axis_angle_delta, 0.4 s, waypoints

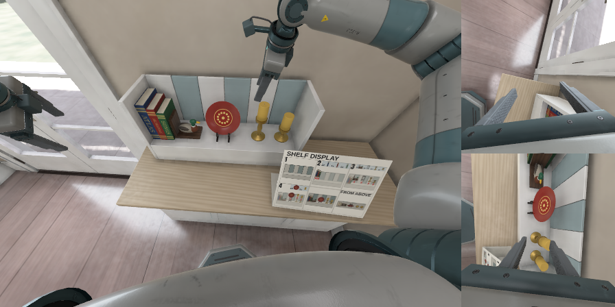R 617 -201 1228, 35 5 -94, 88 -35 31, 60. L 574 465 1180, 40 18 -90, 89 15 43, 112. Base. Camera 129 -12 1524, 60 -11 -79, -17 -99 0

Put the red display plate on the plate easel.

right position: -9.2 -4.9 3.5; rotation: -0.51 -0.82 -0.27 6.7
left position: 0.0 0.0 0.0; rotation: 0.93 0.15 0.33 0.1
base: 0.0 0.0 0.0
